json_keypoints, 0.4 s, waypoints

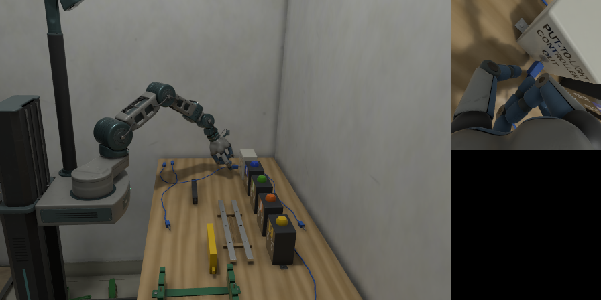R 613 451 58, 48 0 -88, 0 -100 0, 29, tips 0 -24 157, -23 0 99, 0 24 157, 10 0 138. Base. Camera 373 -1263 770, 12 93 -34, 99 -11 4
{"arm": {"points": [555.4, 451.1, 163.1, 613.0, 475.3, 57.8, 613.0, 426.7, 57.9], "thumb": [0.0, -23.9, 157.1], "index": [-23.0, 0.0, 98.7], "middle": [0.0, 23.8, 157.4], "ring": [9.9, 0.0, 138.2]}, "base": [0.0, 0.0, 0.000]}

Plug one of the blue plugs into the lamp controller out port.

{"arm": {"points": [555.4, 450.3, 163.3, 612.9, 464.5, 57.9, 612.8, 435.6, 57.9], "thumb": [0.0, -12.9, 157.2], "index": [-23.3, 0.0, 98.9], "middle": [0.0, 12.8, 157.4], "ring": [11.5, 0.0, 137.1]}}
